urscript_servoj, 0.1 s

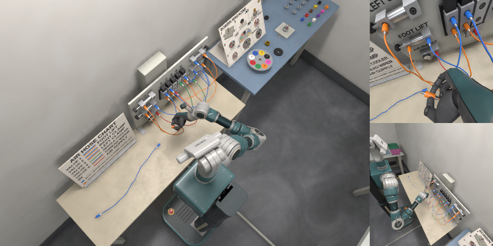R joints -18 42 9 130 61 -72 72, 377 -171 199, -5 81 -59, 78 -34 -53, 1, tips 18 35 106, 19 57 107, 7 45 63, -10 44 56, -22 42 50. Torso joints 783. Base. Camera -30 269 1702, 23 -31 -92, -73 -68 4
servoj([-0.3144, 0.7411, 0.1538, 2.2710, 1.0620, -1.2636, 1.2578])
rq_move(253)
set_thumb([0.018, 0.035, 0.106])
set_index([0.019, 0.057, 0.107])
set_middle([0.007, 0.045, 0.063])
set_ring([-0.010, 0.044, 0.056])
set_little([-0.022, 0.042, 0.050])
set_torso([0.783])
set_base([0.000, 0.000, 0.0000])

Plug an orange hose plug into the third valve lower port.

servoj([-0.3403, 0.7882, 0.3210, 2.2798, 1.0429, -1.3952, 1.4753])
rq_move(255)
set_thumb([0.020, 0.049, 0.098])
set_index([0.021, 0.043, 0.099])
set_middle([0.007, 0.044, 0.063])
set_ring([-0.010, 0.044, 0.055])
set_little([-0.021, 0.041, 0.051])
